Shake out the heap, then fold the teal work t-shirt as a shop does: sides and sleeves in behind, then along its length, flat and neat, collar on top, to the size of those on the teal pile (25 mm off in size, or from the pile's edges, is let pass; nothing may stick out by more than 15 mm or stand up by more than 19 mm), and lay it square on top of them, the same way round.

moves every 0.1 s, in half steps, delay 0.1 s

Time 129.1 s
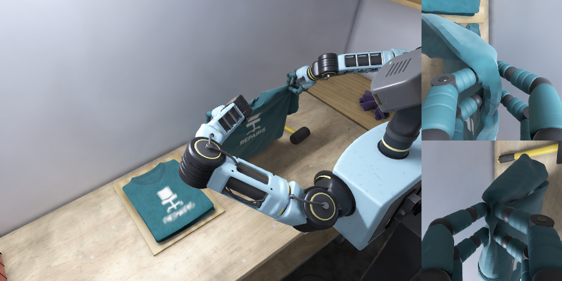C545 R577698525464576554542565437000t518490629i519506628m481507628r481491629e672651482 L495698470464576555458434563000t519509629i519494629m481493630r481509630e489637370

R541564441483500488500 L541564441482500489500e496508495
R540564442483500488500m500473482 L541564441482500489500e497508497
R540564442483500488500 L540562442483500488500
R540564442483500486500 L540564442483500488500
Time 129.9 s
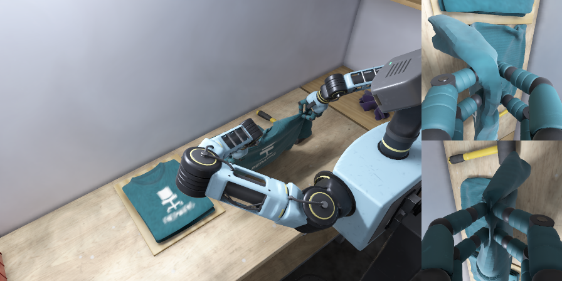C545 R590720506475589539549546426000t518490629i519506628m481507628r481491629e679656480 L508720451474589539450454573000t519509629i519494629m481492630r481508630e487643368

R540564442487500491500 L540564442485500491500e492536502
R540566442488500492500 L540564442488500492500e491542500
R540564442488498492500 L539564440488500492500e494540501
R540564442488500492500e508516498 L539564440490500492500e492538497
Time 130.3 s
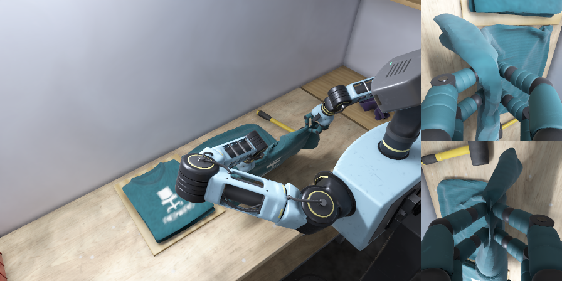C545 R596731496479593531551538423000t518490629i519506628m481507628r481491629e681659479 L515731441479593531448463577000t519509629i519494629m481492630r481508630e485648368

R539564440488500492500e505514497 L539566440490500492500e494550496
R539564440490500492500 L540566442490500492500e494552496
R540566442490500492500 L540566442490500492500
R540566442490500492500 L540566442490500492500
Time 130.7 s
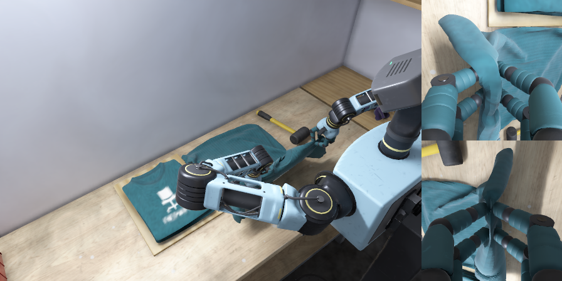C545 R603742487483595525553530420000t518490629i519506628m481507628r481491629e683662478 L521743432483595525447470579000t519509629i519494629m481492630r481508630e484656367

R538566443488500492500 L540566442488500492500e498552496
R538568443488500492500e501530497 L538566443488500492500e501556497
R539568445488500492500e500534496 L536568444490500492500e504552500
R539568445490500492500 L537568446490500493500e503546503
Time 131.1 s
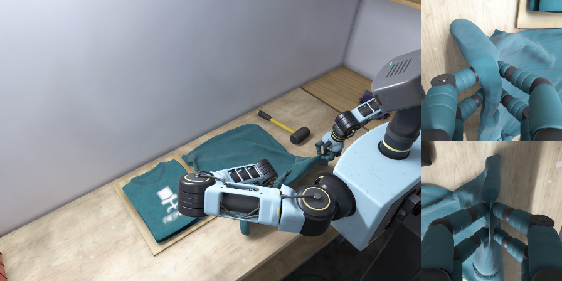C545 R609754477487597519554523419000t518490629i519506628m481507628r481491629e683666478 L527754422487597519445477581000t519509629i519494629m481492630r481508630e484664367

R536568448490500493500 L535568447490500493500e506552499
R532566450491498495500 L535566451490500493500e507558492
R532562455491500495500e496534495 L531564453493500494500e507552492
R529556458493500494500e497534495 L527558459493500494500
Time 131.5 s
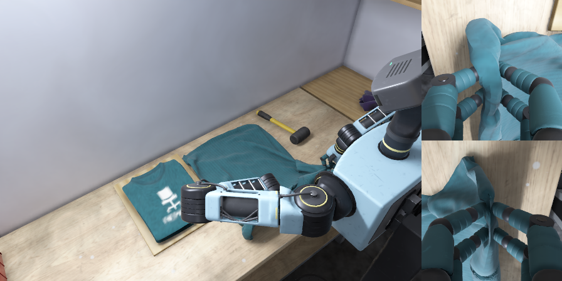C545 R615766469491599513554516418000t518490629i519506628m481507628r481491629e683671478 L533766414491599513445484582000t519509629i519494629m481492630r481508630e485673367

R525552462494500496500e496532495 L525552462
R521544468 L521544468496500495500
R519538474497500497500 L518538472497500497500
R516530477497500497500 L513530476497500497500
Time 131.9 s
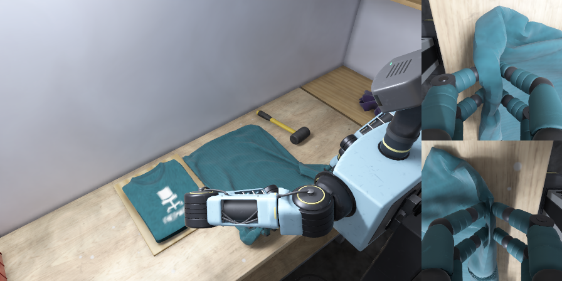C545 R619775462494599510555512417000t518490629i519506628m481507628r481491629e682676477 L537775407493599510444488582000t519509629i519494629m481492630r481508630e487679367

R513524481497500497500 L511524482
R509516485 L509516487
R507512490 L507512490499500498500
hold
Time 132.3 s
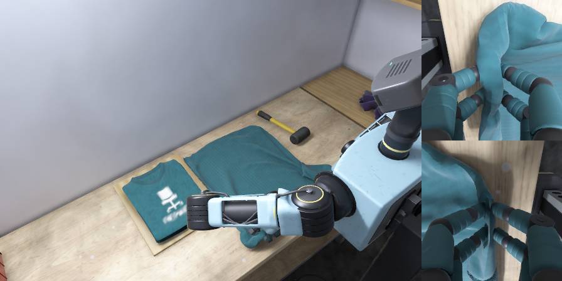C545 R621779459495600508555509417000t518490629i519506628m481507628r481491629e681679477 L539780404494600508444490582000t519509629i519494629m481492630r481508630e488683367

hold
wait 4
R500498500 L500498500
hold
hold
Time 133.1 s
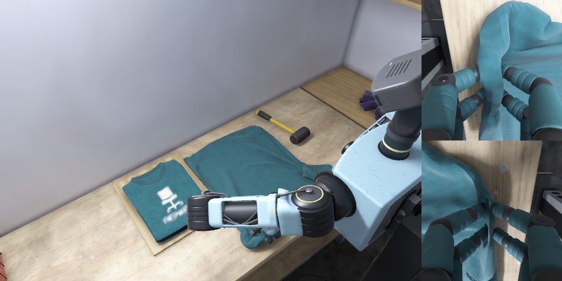C545 R622780459495600508555509417000t518490629i519506628m481507628r481491629e681679477 L540780404495600508444491582000t519509629i519494629m481492630r481508630e488683367

L500500500
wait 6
R501502497 L501500497
R501504497499500498500 L501502497
R501506497497500499500 L503506497497500499500
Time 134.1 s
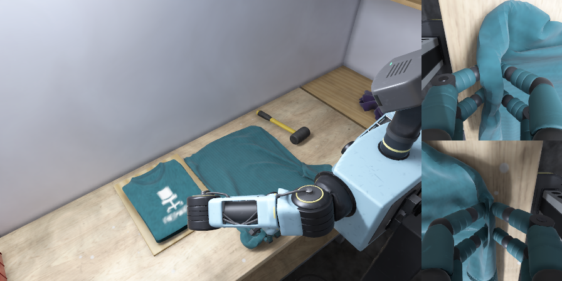C545 R621780459495600508555509417000t518490629i519506628m481507628r481491629e681679477 L539780404495600508444491582000t519509629i519494629m481492630r481508630e488683367

R501510497 L502510495
R502514495497500499500 L502514495
R504518494 L504518494497502499500
R503520492497500497500 L504520494497502497500
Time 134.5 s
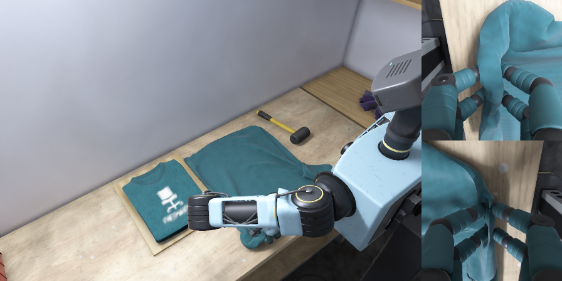C545 R622782459495600506555508417000t518490629i519506628m481507628r481491629e680680477 L540782404496600507444492583000t519509629i519494629m481492630r481508630e488684368

R505518491497498497500t501519490i500474484m500473483r500529481 L506518493t500482490i500527483m500528481r500472482
R506512493497498497500t501518490i500476485m500475484r500528482 L505512491497500497500t500485492i500523486m500524485r500476485
R506506493t501516492i500479488m500478487r500525486 L505506491t500486493i500521488m500523487r500477487
R503502492t500512495i500484492m500483491r500520490 L505502491t500490495i500515492m500517491r500483491
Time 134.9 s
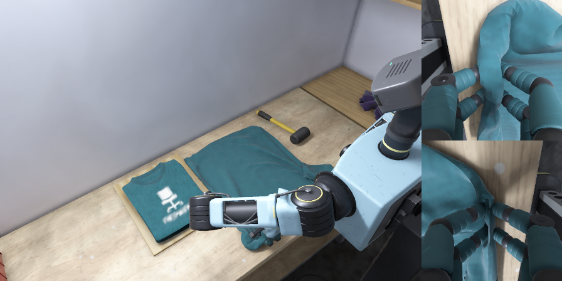C545 R622785458497600505556506417000t518490629i519506628m481507628r481491629e678682477 L540785403497600505445494583000t519509629i519494629m481492630r481508630e489685369

R503500492t500511495i500486493m500485492r500517491 Lt500499500i500502499m500504498r500496498
R503500492t500507497i500491496m500490495r500512494 L504500494t500505501i500492502m500494501r500506501
R504500494t500499500i500502500m500501500r500501499 L504500494t500508501i500488502m500490501r500510501
R504500494t500494501i500510502m500509502r500493501 L504500494t500509501i500488502m500489501r500510501
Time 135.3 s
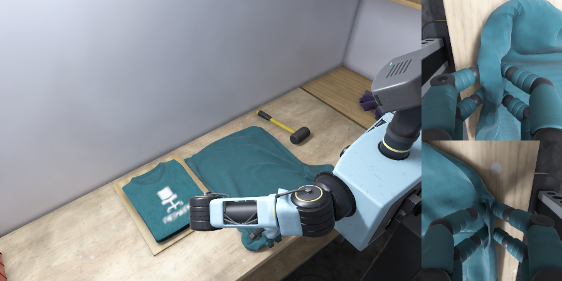C545 R623785457497600504556505417001t518490629i519507628m481507629r481491630e678682477 L541785402497600504445495583002t519511630i519492629m481491630r481510630e489686368

Rt500491502i500513503m500512503r500490502 L504500494t500507501i500491501r500508501
R504498494t501490501i500513502m500513502r500488501 L504498494
R504498494 L504498494t500504500i500496500m500496500r500504500
R504500494t500496500r500495500 L504500494i500497500
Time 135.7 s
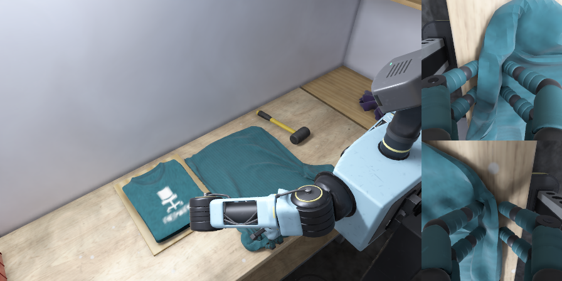C545 R623786456497600504556505417020t518481631i519517631m481518631r481483631e679682477 L541785401497600504445495583023t519520631i519480631m481481631r481519631e489686368

R504500494t500496500i500505500m500505500r500495500 L504500494t500504500i500495500m500495500r500505500
R506500493m500503500 L504500494t500503500
R506498493t500496500i500505500m500504500r500496500 L506500493t500504500i500496500m500495500r500505500
R505500491i500503500 L505500491i500497500m500497500
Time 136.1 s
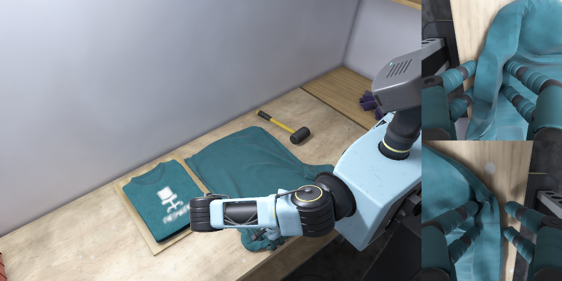C545 R624786455497600504556505417032t519476631i519524631m481524631r481476631e679682477 L542785401497600504445495583031t519524631i519476631m481476631r481524631e489686368

R507500490t500497500i500503500m500503500r500497500 L506500489t500503500i500497500m500497500r500503500
R509498487r500498500 L509498485
R512498483m500502500r500498500 L512498483
R512496479t500499500i500501500 L513496481t500501500m500499500r500501500
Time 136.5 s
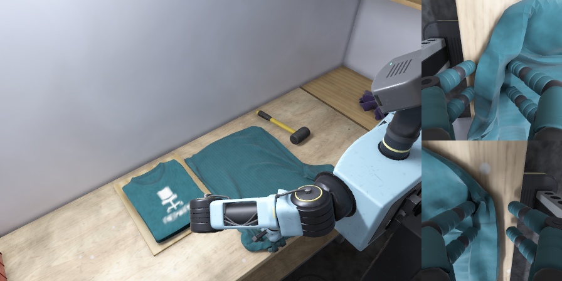C545 R625786454497600504556505417039t519473631i519527631m481527631r481473631e680682476 L543785399497600504445495583038t519527631i519473631m481473631r481527631e489687367

R512496479t500499500i500501500 L513496481t500501500i500499500m500499500r500502500
R511496482i500501500m500501500r500499500 L511496482t500501500
R509494485t500499500i500502500m500502500r500498500 L509496485t500502500i500498500m500498500
R505490491t500499500 L506490489r500501500
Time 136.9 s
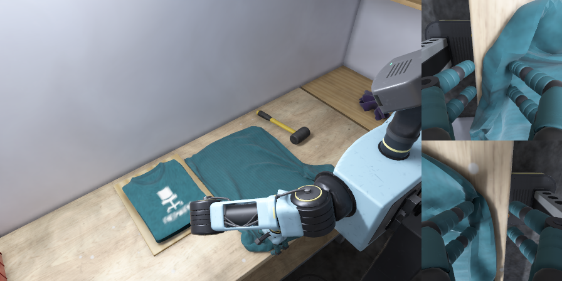C545 R627785451497600504556505417040t519472631i519528631m481528631r481472631e681682475 L545785396497600504445495583040t519528631i519472631m481472631r481529631e489688366

R504482494t500498500i500502500 L504482494i500498500m500498500r500502500
R501470497r500499500 L501470497
R501460497m500501500r500499500 L502460499t500501500
R502456499i500501500 L501456497i500499500m500499500
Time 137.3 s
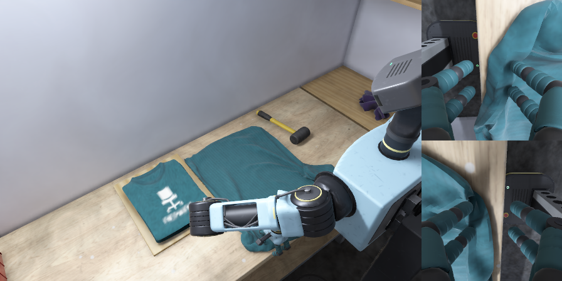C545 R627782450497600504556505417044t519470631i519530631m481530631r481470631e683681475 L545782395497600504445495583043t519530631i519470631m481470631r481530631e489687365

R502456499t500499500i500501500m500501500r500499500 L500456500t500501500i500499500m500499500
R502460499m500501500 L499460498
R499466498 L499466498
R499476498 L501476497
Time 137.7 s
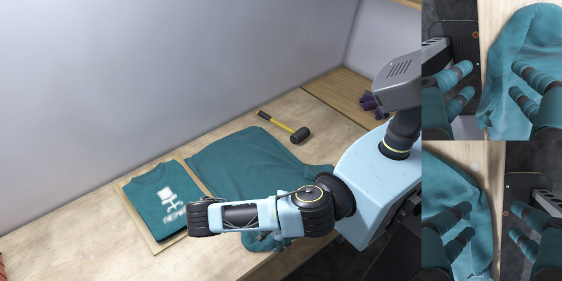C545 R627775450497600504556505417045t519469631i519531631m481530631r481470631e687678473 L545775395497600504445495583045t519531631i519470631m481470631r481530631e487683363

R499484498 L502484499
hold
hold
hold
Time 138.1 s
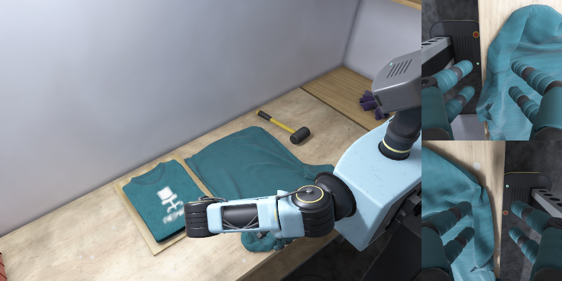C545 R627772450497600504556505417046t519469631i519531631m481531631r481469631e688676473 L545772395497600504445495583045t519531631i519469631m481469631r481530631e486682362

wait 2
R503494501i500501500m500501500r500499500 L497494497t500501500i500499500m500499500r500501500
R504486505t500498500i500502500m500502500r500498500 L493488499t500502500i500498500m500498500r500502500
R507472515499502498500 L484476499
R509458524t500497500i500504500m500504500r500496500 L476464500498500501500t500503500i500497500m500497500r500503500
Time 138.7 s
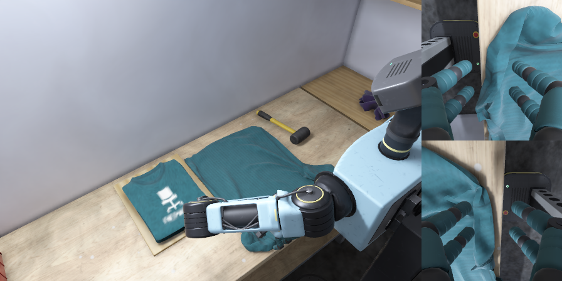C545 R627771451497600504556505417047t519468631i519532631m481532631r481469631e689676472 L545771396497600504445495583047t519532631i519469631m481469631r481531631e486681362

R510440537497500497500i500503500m500503500 L464448503497500499500r500503500e487454466
R511426548497500497500t500496500i500504500m500504500r500495500 L455436507t500504500i500496500m500496500r500504500e485442458
R511418557497500497500i500503500m500503500 L448428511497500499500
R508414560497500497500t500495500i500505500m500505500r500496500 L446424512497500497500t500504500i500495500m500496500r500504500
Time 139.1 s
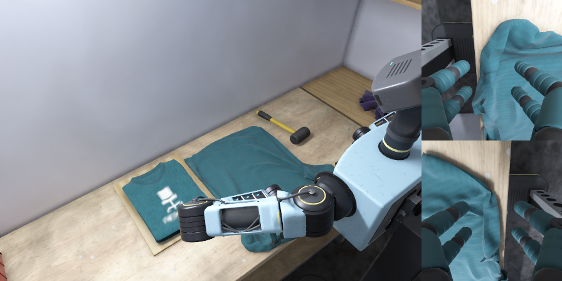C545 R629761458498600503556503417054t519465631i519535631m481535631r481465631e695670469 L539762397498600503445496583053t519535631i519466631m481466631r481535631e484675356

R502412561497500497500t500497500r500497500 L448422515m500497500
R497412561497500497500t500496500i500505500m500504500r500496500 L447420518497500497500t500504500i500496500m500496500r500504500
R490416560497500497500i500503500m500503500 L449422523
R485418559t500496500i500504500m500504500r500496500 L450422525496500500500t500504500i500496500m500496500r500505500
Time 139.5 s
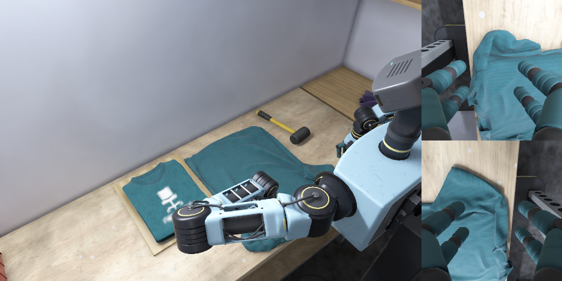C545 R630746468500600501555501417063t519460631i519540631m481539631r481461631e701665463 L530749399500600502444498583062t519539631i519461631m481462631r481538631e483666346

R482420561 L452424529
R478422563t500497500i500504500m500504500r500496500 L455424532t500503500i500496500m500495500r500504500
R476422564t500498500 L454424534r500503500
R473424565t500497500i500504500m500504500r500496500 L455424536t500503500i500496500m500496500r500504500
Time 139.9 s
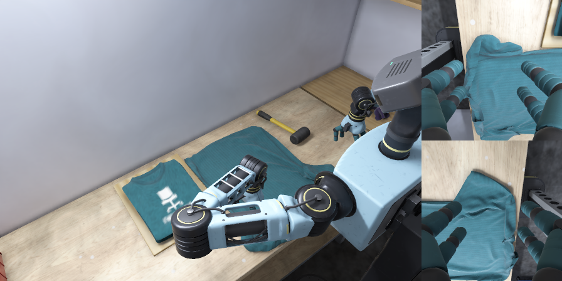C545 R627733478500600500556500417070t519457631i519543631m481543631r481457631e700663464 L522736405500600500444500583069t519543631i519458631m481458631r481542631e483661342

R471424566t500497500 L453424537t500503500m500497500
R468426570500500500500t500496500i500504500m500504500r500496500 L454426539t500504500i500496500m500496500r500504500e500470513
R466426570 L453426541
R464428571t500497500i500504500m500504500r500496500 L454426543500500500500t500504500i500496500m500496500r500504500
